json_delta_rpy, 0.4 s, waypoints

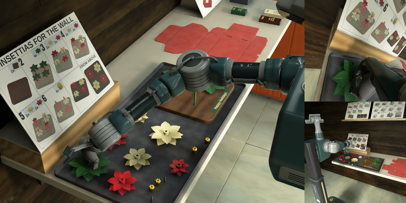R 649 83 18, 0 -1 -100, 87 -50 1, 5, tips 18 32 106, 18 59 108, 6 43 71, -9 40 63, -21 39 57. Base. Camera 32 806 955, 38 -71 -60, -88 -47 -1

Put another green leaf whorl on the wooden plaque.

{"arm": {"position": {"x": 0.5, "y": -0.2, "z": 26.0}, "rotation": {"roll": -0.2, "pitch": 0.0, "yaw": -0.2}, "grip": 0.00, "thumb": {"thumb_x": 0.0, "thumb_y": 6.7, "thumb_z": -3.1}, "index": {"index_x": 1.1, "index_y": -8.2, "index_z": -4.1}, "middle": {"middle_x": 0.0, "middle_y": 0.1, "middle_z": -5.1}, "ring": {"ring_x": 0.1, "ring_y": -0.1, "ring_z": -4.8}, "little": {"little_x": 0.1, "little_y": 0.0, "little_z": -2.8}}, "base": {"forward": 0.2, "left": -0.2, "turn_left": 0.0}}
